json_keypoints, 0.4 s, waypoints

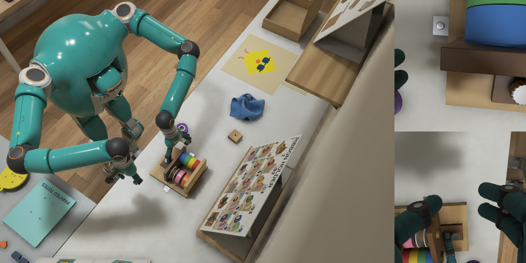R 509 -245 189, 0 0 -100, -100 -9 0, 35, tips 0 -27 146, 12 26 146, -12 26 146. L 528 12 49, 20 10 -98, 12 -99 -8, 119, tips 0 74 142, 12 -62 147, -12 -62 146. Base. Camera 973 -454 1298, -31 41 -86, 78 63 2
{"right": {"points": [510.0, -244.9, 309.4, 537.1, -242.5, 189.2, 481.8, -247.6, 189.5], "thumb": [0.0, -26.8, 145.6], "index": [11.5, 25.8, 146.4], "middle": [-11.5, 25.8, 146.5]}, "left": {"points": [503.9, 0.6, 166.0, 535.7, -56.6, 43.7, 519.4, 81.1, 54.2], "thumb": [0.0, 74.2, 142.4], "index": [11.5, -62.0, 146.6], "middle": [-11.5, -62.0, 146.5]}, "base": [0.0, 0.0, 0.000]}

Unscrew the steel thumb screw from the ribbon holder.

{"right": {"points": [509.7, -244.8, 310.4, 537.0, -242.4, 190.3, 481.5, -247.5, 190.5], "thumb": [0.0, -27.1, 145.6], "index": [11.5, 26.4, 147.1], "middle": [-11.5, 26.4, 147.1]}, "left": {"points": [482.5, 12.2, 165.9, 513.7, -40.2, 44.0, 498.5, 87.9, 53.7], "thumb": [0.0, 63.3, 145.3], "index": [11.5, -62.6, 146.5], "middle": [-11.5, -62.7, 146.3]}, "base": [0.1, -0.1, 0.000]}
